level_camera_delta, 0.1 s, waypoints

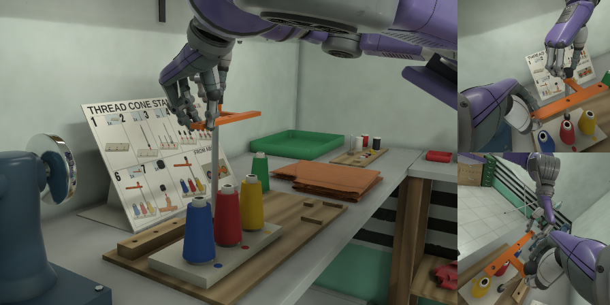R -26 60 792, 1 100 1, -36 1 -93, 32, tips 14 23 125, 24 70 125, 7 70 125, -10 40 66. L -44 93 657, 17 95 26, 83 0 -56, 16, tips 15 -30 124, 24 -61 125, 7 -61 125, -10 -43 56. Base. Camera 360, 0 21 98, 100 -1 0

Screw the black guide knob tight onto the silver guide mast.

R501501499500463500490t501506500i500496501m500496501r500500500 L500500499500499500486t501488497i499504499m500506498r500500500 B500500500
